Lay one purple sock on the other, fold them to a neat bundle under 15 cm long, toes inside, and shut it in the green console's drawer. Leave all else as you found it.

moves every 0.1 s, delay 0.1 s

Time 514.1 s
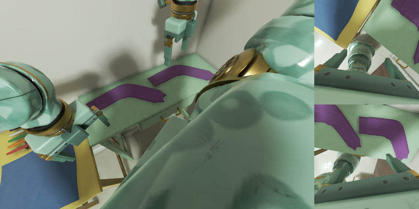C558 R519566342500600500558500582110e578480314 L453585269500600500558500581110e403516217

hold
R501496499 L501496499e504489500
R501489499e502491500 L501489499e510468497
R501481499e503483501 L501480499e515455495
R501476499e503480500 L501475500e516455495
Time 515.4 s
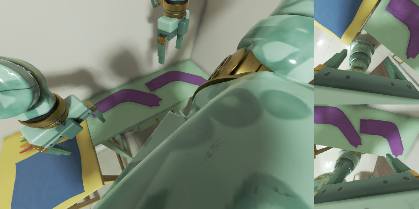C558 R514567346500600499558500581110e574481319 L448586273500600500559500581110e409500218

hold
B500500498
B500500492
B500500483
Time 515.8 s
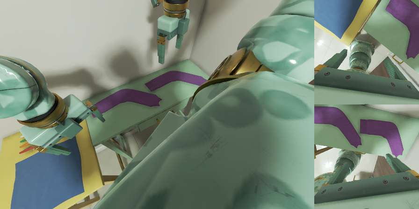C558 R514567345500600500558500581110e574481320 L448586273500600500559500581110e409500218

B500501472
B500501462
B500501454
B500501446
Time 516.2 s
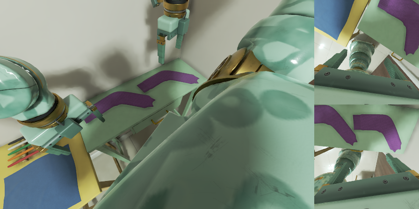C558 R514567346500600500558500581110e573481321 L448586273500600500558500581110e409500216

B500502439
B500502432
B500501428
B501501424
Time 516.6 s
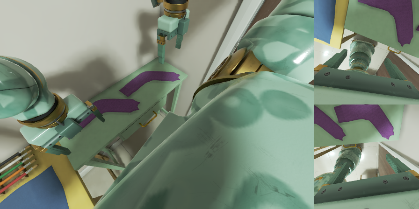C558 R514567346500600500558500581110e572481321 L448586273500600500558500581110e410500215

B501502423
B500502423
B500502423
B500502425
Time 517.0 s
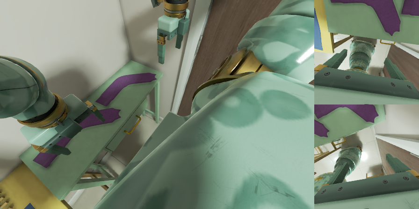C558 R514567345500600500558500581110e572481321 L448586273500600500558500581110e410500215

B500502429
B500501434
B500501440
B500501447
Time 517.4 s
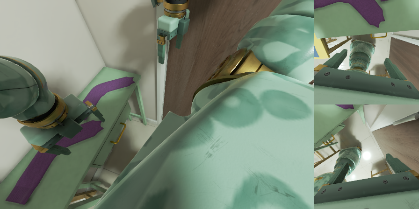C558 R514567345500600500558500581110e572481321 L448586273500600500558500581110e410500216

B500501456
B500501464
B500501474
B500500485
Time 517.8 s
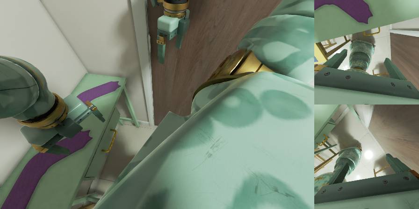C558 R514567345500600500558500581110e573481320 L448586273500600500558500581110e409500217

hold
hold
hold
hold
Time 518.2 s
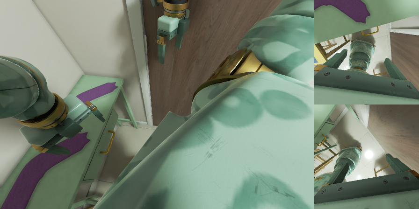C558 R514567345500600500558500581110e575481319 L448586273500600500558500581110e409500218

hold
R501503499500500500482 L498501501500499500488
R503522496500502500500e506516513 L483507504500495500500
R505541493500503500481e506524522 L467514508500490500475
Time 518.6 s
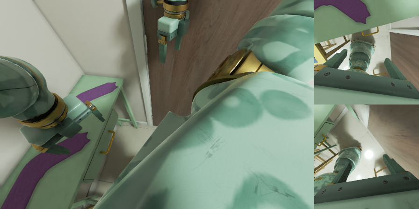C558 R514568345500600500558500581092e574481320 L447586273500600500557500582099e409501218

R505549493500503500500e500521523 L461517512500487500500
R506550492500503500483 L460517512500487500488
R507550490500504500500 L461517510500488500500
R506549491501504500485 L461516510501487500488
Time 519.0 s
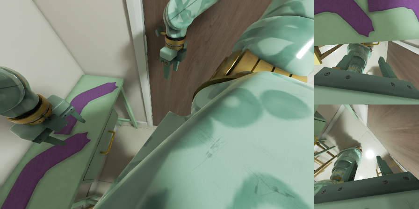C558 R517591342500600499562500578058e575491330 L429594278500600500541500591073e405507217

R503546493501503500500e494531524 L461516511501487500500
R498541495500503500494e497539524 L460517511500488501487
R485530498500503500500 L461517511500488501500
R476518501501504500500 L464515510500488500500
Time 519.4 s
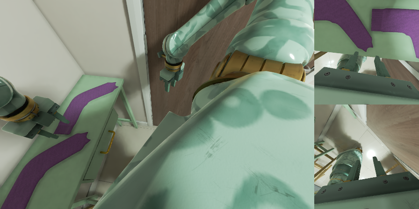C558 R517610339501600499567500575037e572506341 L412602283500600500522500598048e402515217

R482508502e504537510 L477510506501493500500
Re515534501 L492503502501498501500
R500499500500500501500e517529497
Re516525496
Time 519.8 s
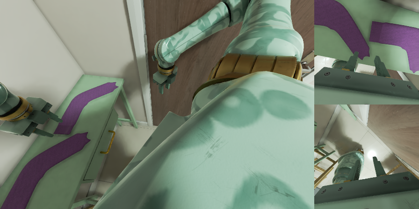C558 R511613339501600500569500573037e573522346 L404605285500600500513500599048e401521218

Re512522496
Re507517497
Re504511498
Re503508498 Le501498501
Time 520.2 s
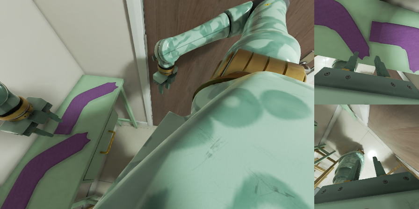C558 R511614340500600500569500573037e578532344 L404606285500600500514500599048e401521218

R499500499 L499500500500499500488
R481499502500502500500e492540503 L485506504500495500500
R461498507500504500500e476572505 L470513508500490500500
R450498509500504500500e459572506 L476511507
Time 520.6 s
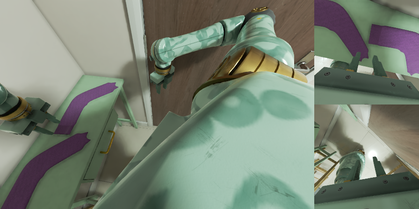C558 R505613341500600500570500571037e577541345 L399607287500600500508500600036e401522219

R449497509500504500500 L491503502500498500500
R449496508501504500500 L500499499
R449496508501504500500
R449497509500504500500
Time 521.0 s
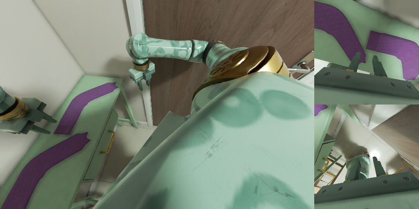C558 R482612344500600500575500567037e556566347 L395609288500600500504500600036e401526221

R450497510500505500500e448512500
R450497510501505501500e448509497
R450497509501505501500e449505494
R450497509501505500500e450498492
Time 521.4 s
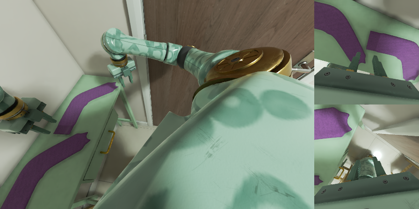C558 R459610349500600500579500562037e533571347 L395609288500600500504500600036e401525220

R450497509501504501500
R451497510500504501500
R453498510500505501500
R470499506
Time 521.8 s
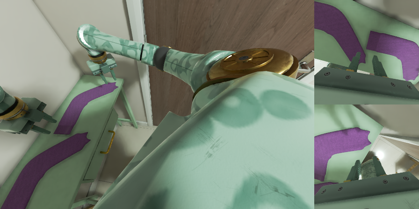C558 R437609353501600499583500556037e509569342 L395609288500600500504500600036e401525220

hold
R501501501
R502501501
R500502501 L499501501
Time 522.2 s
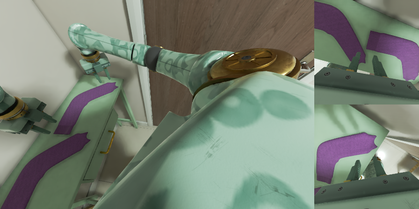C558 R431609354500600500584500555037e501567339 L395609288500600500504500600036e401525220

R496513506500501500500 L495512506
R493526513500502500500 L491525513500502500500
R491531515500502500500 L489531516500503500500
R491530514 L489530514
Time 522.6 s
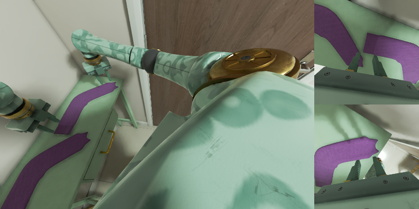C558 R429617358500600499585500553037e499568337 L392617291500600499505501600036e403532224

R494527510501501500500 L492527510501502501500
R497524506 L495524506
R499519503 L498519503
R500515500 L500515501
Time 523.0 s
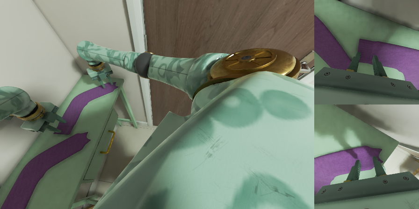C558 R427628361501600500585500552037e492568332 L389628295500600500508500600036e408545230

R501513500 L500513500
R500511500 L500511500
R501509500 L500506501
L500505501
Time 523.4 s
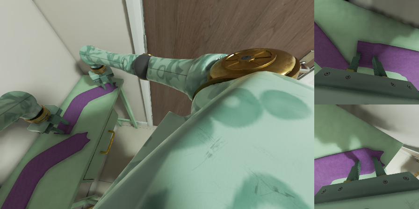C558 R426632362500600500585500552036e490569331 L389633296499600500508500600036e410550233

hold
hold
R499506498500501500490 L500504503500500499490
R497503497500501500490 L500503505500500499490
R496502497500500499490 L501502506500500500490
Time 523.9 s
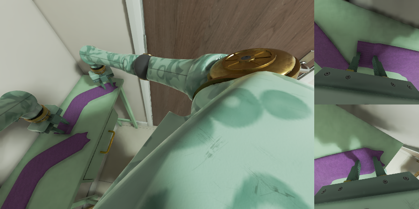C558 R426632362499600500585500552028e491569331 L389633296500600500508500600032e411550233

R495502497499500499490 L501502506501500500490
R496502497499500500490 L501502505501500500490
R496502497500500500492 L501502505500500500492
R496502497500500500493 L501503506500500500494
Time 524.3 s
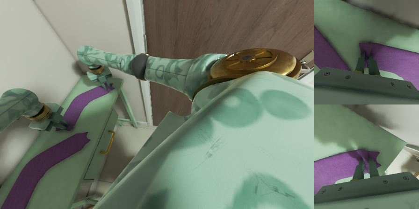C558 R424631361500600500585500552015e489568330 L389633298500600500508500600012e414551235

R496502497 L500503505
R497502498500500500495
L501503502
hold
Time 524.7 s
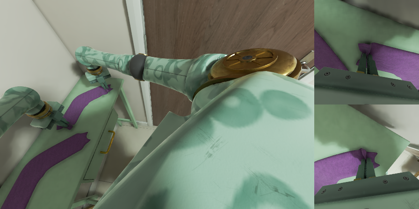C558 R422632360500600500585500552003e487567329 L389633300499600500508500600005e417553238

hold
R500488499 L501488500
R499473498 L501473498
R498465494500499500500 L498464493
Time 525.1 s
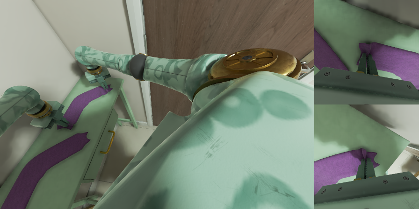C558 R423630359500600500585500552003e488567329 L390631300500600500508500600005e416552237

R496464488500497501500 L498463487500500501500
R492464482501495502500 L496463481500500502500
R489465477501494502500 L494465476500501502500e478463472
R487467472501494502500 L492466471500501502500e481462469
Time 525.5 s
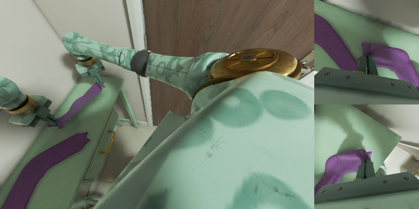C558 R420614354498600501583501556003e490566332 L388615295497600500508500600005e405537227

R486470468501493503500 L491470466500500503500e482468466
R484478464502491504500 L490478462500500504500e484473462
R482487460502490504500 L489485458500501504500
R480493455502490504500 L488492454500501504500
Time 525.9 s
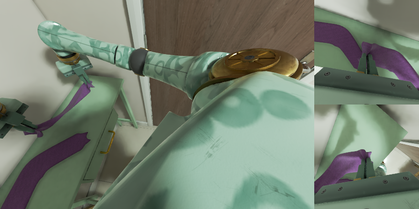C558 R414601341493600503576504565003e488564330 L384603281492600501509500600005e397522212

R479496454502489505500 L487496451500501505500
R478497453502489505500 L486498451500500505500
R478498453502489505500 L487498452500500505500
R479498453502488505500 L487498452500501505500e494503451
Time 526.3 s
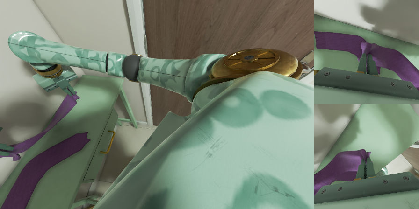C558 R405599320485599505564506576003e482565324 L378600261484599502510499599005e392517192

R479498454502488505500 L486498452500501505500e496509450
R479497453502489505500 L486498451500501505500e500510449
R479497453502489505500 L487498452500501505500
R479498453502489506500 L487498452500500506500e507512451
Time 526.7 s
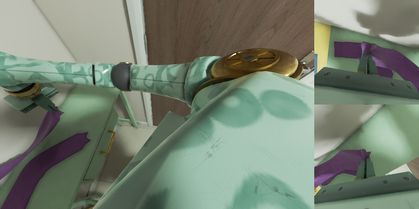C558 R395599300477597505549507587003e475566313 L372600239477597504512499599005e391519169

R480498457502490505500 L488498456500500505500
R488498473501494503500 L493499473499501503500
L498500491
R501500501500499501500
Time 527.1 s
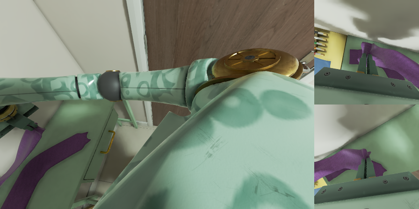C558 R387598283471596504537507593003e469564303 L367599222470595504513500599005e395524152

hold
R501499500500500500500
hold
hold
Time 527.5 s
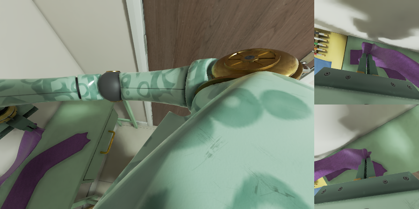C558 R387598282470595504536508593003e470564303 L366599222470595503513500599005e395523151

hold
hold
hold
hold
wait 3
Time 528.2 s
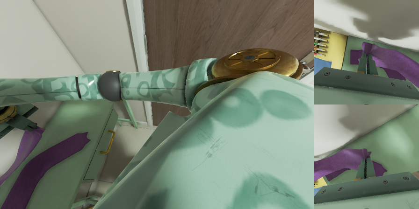C558 R387598282470595504536508593003e470564303 L366599222470595503513500599005e395523151

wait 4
R499507502 L500518502
R498515504 L500536503500499500500
R498518504 L501540503e494524509
R501515503499502500500 L502535502501499500500
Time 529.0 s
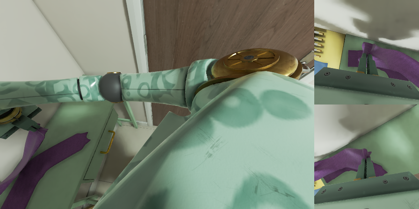C558 R387602283470595504536508593003e470565303 L367609223470595503512501599005e394526154

R509512501498507499500 L504525500501498499500
R517510498497512499500 L505513500501497498500
R523510497495515498500 L508507500501496497500
R525510496495516497500 L509504499501496497500
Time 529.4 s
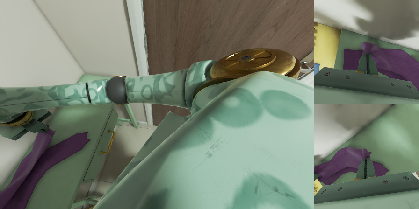C558 R391607283472596504548511587003e473570304 L368618223473596503508499600005e392533156

R526513496495516495500 L510503498501496496500
R527516495495516494500 L511503497500496494500
R526520495496514493500 L511503497500497492500
R522523496497512491500 L511503495500497491500
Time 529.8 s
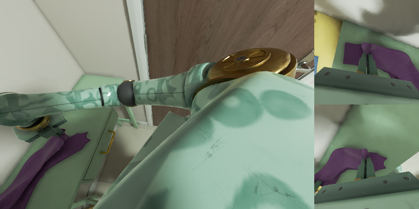C558 R403614282479598503569513572003e478577307 L373620222480598502502498600005e392533156

R516524495498510491500 L510504491500497491500
R509523493498507491500 L507505488499498491500
R502520491498504492500 L505506485499498492500
R496517491499503493500 L504507484499499493500
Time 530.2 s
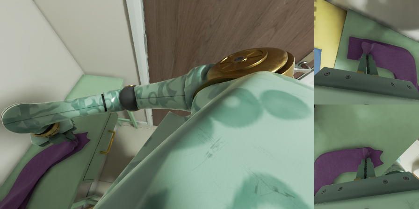C558 R409624279494600501579505562003e480581304 L376622218493600501498499600005e393534154

R495512493500502495500 L502510489499500495500
R496508495 L500514495500500497500
R497505497499500500500 L501516501
R498503499 L501516503
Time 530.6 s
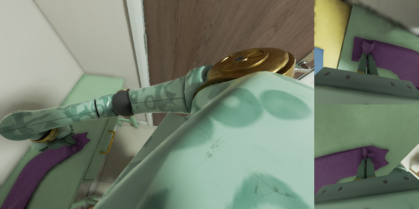C558 R407630276500600500580500560003e476579298 L377628214500600500497500600005e394537152

R499502499500500500500 L500510502
hold
hold
hold
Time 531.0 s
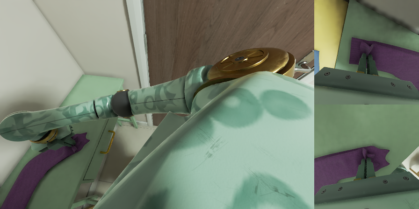C558 R406630276500600500580500560003e475579297 L377631215500600500498500600005e393539154

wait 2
R503500502500500500510 L501501497500500500508
R505500504500500500522 L501501494500500500520
R506500504 L501500492
R506500504500500500511 L500500492500500500511
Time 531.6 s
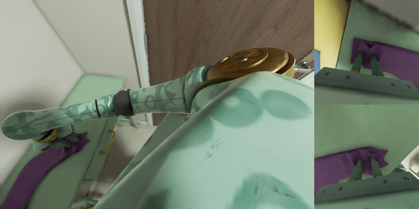C558 R407630277500600500580500560025e476580298 L377631213500600500498500600025e393539153

R506500504 L500501493
R506500504 L501500494
L501500496
R501498500 L500498498
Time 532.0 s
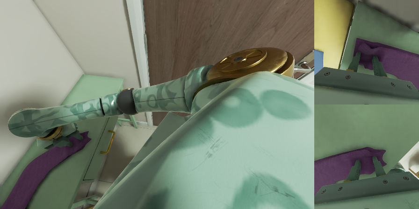C558 R410630278500600500580500560036e478581301 L377631210500600501498499600036e395539150

R501486500500501500500 L500486500
R502474502499501501497 L501472504500501500500
R505474507497503502500 L502469512500504500500
R510480514495506504500 L503473522499508500504e494485516
